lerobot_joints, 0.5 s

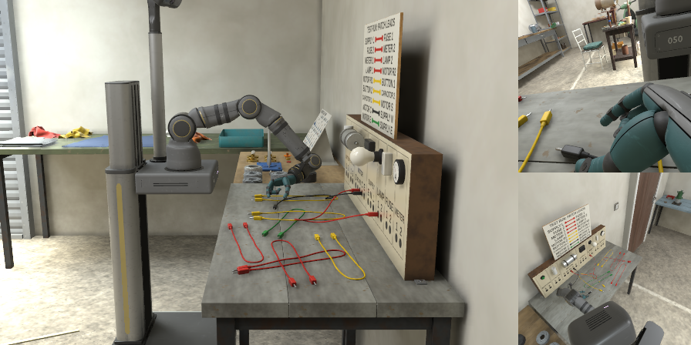R joints -4 67 -9 72 150 -96 40, 410 -163 37, -15 -84 -53, -99 17 0, 29, tips 13 11 105, 13 68 105, 5 37 62. Torso joints 560. Base. Camera 355 -1961 499, 0 98 -21, 100 0 0
{"j1.pos": -3.8, "j2.pos": 66.8, "j3.pos": -8.9, "j4.pos": 72.1, "j5.pos": 150.1, "j6.pos": -95.6, "j7.pos": 39.7, "grip.pos": 36, "thumb_x.pos": 12.7, "thumb_y.pos": 10.9, "thumb_z.pos": 104.5, "index_x.pos": 12.7, "index_y.pos": 67.9, "index_z.pos": 105.3, "middle_x.pos": 5.2, "middle_y.pos": 36.5, "middle_z.pos": 62.3, "t1.pos": 560.3, "forward.pos": 0.0, "left.pos": 0.0, "turn_left.pos": 0.0}

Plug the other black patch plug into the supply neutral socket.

{"j1.pos": -1.7, "j2.pos": 67.4, "j3.pos": -9.6, "j4.pos": 72.8, "j5.pos": 149.1, "j6.pos": -93.4, "j7.pos": 39.0, "grip.pos": 16, "thumb_x.pos": 13.7, "thumb_y.pos": 22.3, "thumb_z.pos": 103.6, "index_x.pos": 13.7, "index_y.pos": 56.5, "index_z.pos": 104.4, "middle_x.pos": 5.2, "middle_y.pos": 36.8, "middle_z.pos": 61.6, "t1.pos": 560.3, "forward.pos": 0.0, "left.pos": 0.0, "turn_left.pos": 0.0}
